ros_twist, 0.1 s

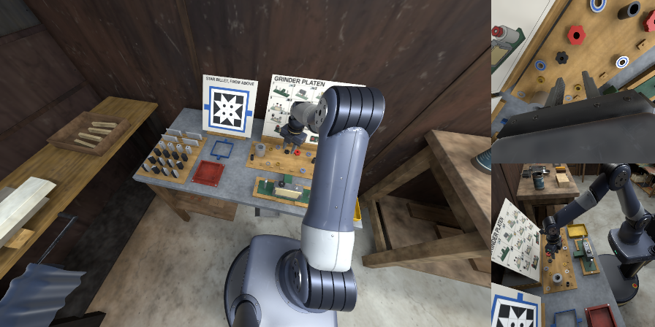R 587 81 83, 0 0 -100, -51 -86 0, 36. Base. Camera 13 170 703, 57 13 -81, 22 -97 0

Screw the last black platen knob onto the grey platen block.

twist: {linear: {x: 0.100, y: -0.007, z: -0.025}, angular: {x: 0.01, y: -0.02, z: 0.89}}
gripper: {position: 0.036}
cmd_vel: {linear: {x: 0.000, y: 0.000}, angular: {z: 0.00}}
